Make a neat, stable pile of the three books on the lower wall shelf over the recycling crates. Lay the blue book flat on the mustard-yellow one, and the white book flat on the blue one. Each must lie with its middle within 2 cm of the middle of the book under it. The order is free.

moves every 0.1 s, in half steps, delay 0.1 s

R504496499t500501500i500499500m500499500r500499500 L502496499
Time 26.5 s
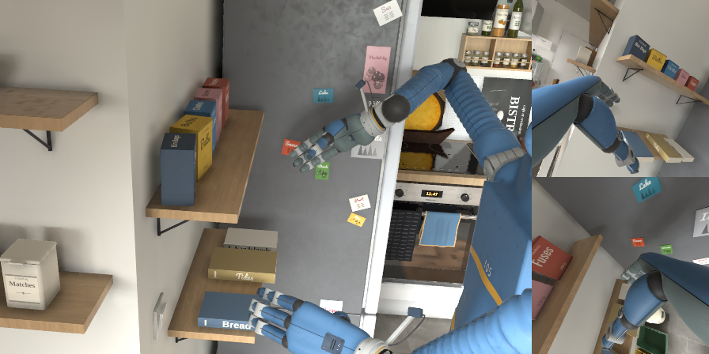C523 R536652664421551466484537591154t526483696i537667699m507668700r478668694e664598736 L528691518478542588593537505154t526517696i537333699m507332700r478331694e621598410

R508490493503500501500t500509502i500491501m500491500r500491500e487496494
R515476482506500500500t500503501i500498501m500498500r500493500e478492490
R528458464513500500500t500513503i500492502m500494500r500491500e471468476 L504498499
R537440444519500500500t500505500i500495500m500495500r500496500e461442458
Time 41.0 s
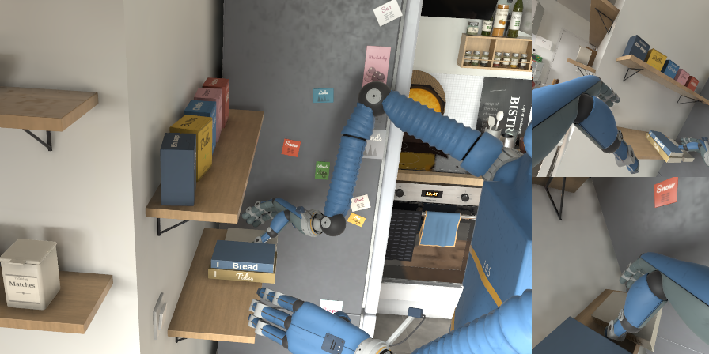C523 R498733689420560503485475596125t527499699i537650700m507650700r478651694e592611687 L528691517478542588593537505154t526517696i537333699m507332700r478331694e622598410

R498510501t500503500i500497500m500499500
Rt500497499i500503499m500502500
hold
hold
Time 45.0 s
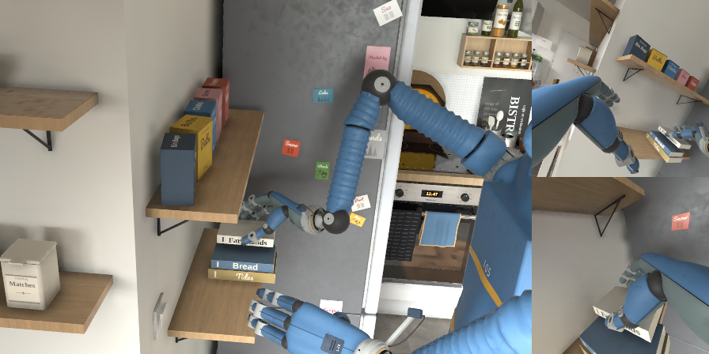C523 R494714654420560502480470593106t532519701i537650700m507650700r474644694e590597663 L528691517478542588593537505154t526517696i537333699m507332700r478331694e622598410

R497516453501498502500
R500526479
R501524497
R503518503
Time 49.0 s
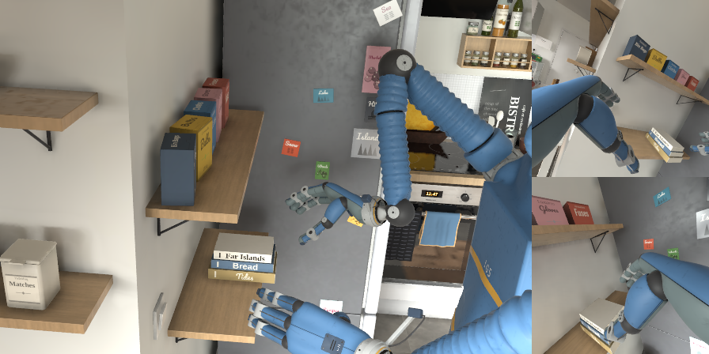C523 R535696642419559501479470593131t527496698i537653700m507654700r477654694e601580661 L528691517478542588593537505154t526517696i537333699m507332700r478331694e622598410

hold
hold
hold
hold
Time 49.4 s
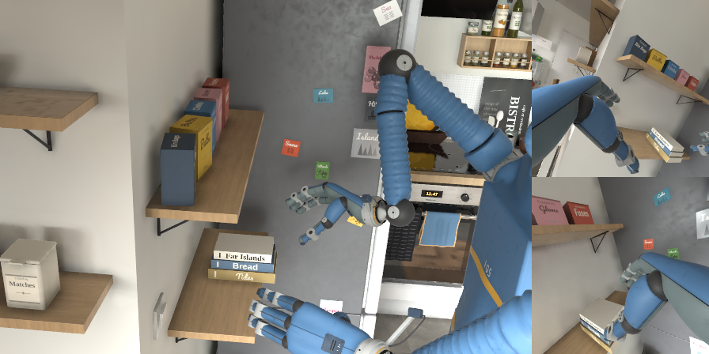C523 R535696642419559501479470593131t527496698i537653700m507654700r477654694e601580661 L528691517478542588593537505154t526517696i537333699m507332700r478331694e622598410

done
